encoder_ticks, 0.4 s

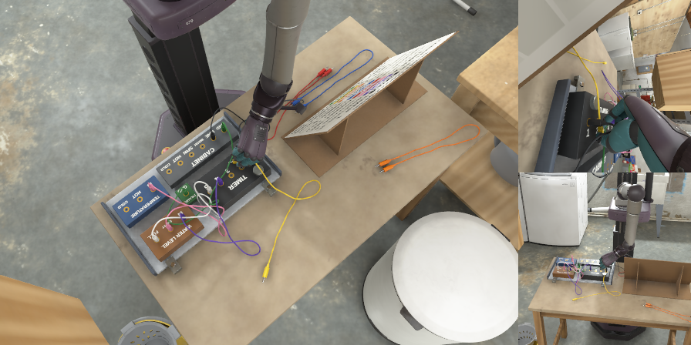R joints -13 72 -3 113 79 -51 -43, 399 -105 57, -30 -52 -80, 83 -56 5, 1, tips 14 34 125, 16 56 126, 7 44 66, -10 41 58, -21 41 53. Torso joints 862. Base. Camera 845 -332 1149, -33 21 -92, 63 77 -5
1896,2865,2018,3334,2951,1469,1564,1,14,34,125,16,56,126,7,44,66,-10,41,58,-21,41,53,862,0,0,2048

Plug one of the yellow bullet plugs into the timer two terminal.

1932,2748,2018,3400,2942,1536,1494,0,16,45,122,18,44,123,7,45,62,-11,42,56,-21,42,52,862,0,0,2048
